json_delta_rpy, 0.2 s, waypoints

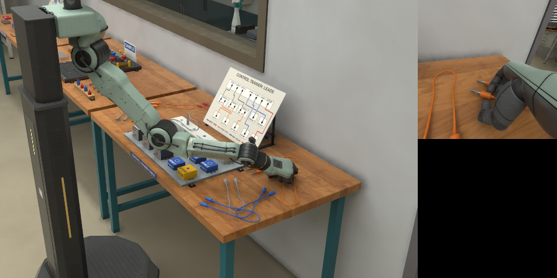R 693 -438 2, 39 36 -84, 78 -61 10, 10, tips 23 35 129, 24 76 131, 7 52 89, -13 48 80. Base. Camera -532 -1848 1078, 47 76 -44, 85 -52 1

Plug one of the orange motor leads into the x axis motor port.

{"arm": {"position": {"x": -0.8, "y": 0.5, "z": -5.2}, "rotation": {"roll": 0.6, "pitch": 0.7, "yaw": 0.0}, "grip": 0.05, "thumb": {"thumb_x": 0.0, "thumb_y": 5.0, "thumb_z": 0.0}, "index": {"index_x": -0.8, "index_y": 1.0, "index_z": 0.8}, "middle": {"middle_x": -0.1, "middle_y": 0.0, "middle_z": 0.1}, "ring": {"ring_x": 0.0, "ring_y": -0.2, "ring_z": -0.5}}}
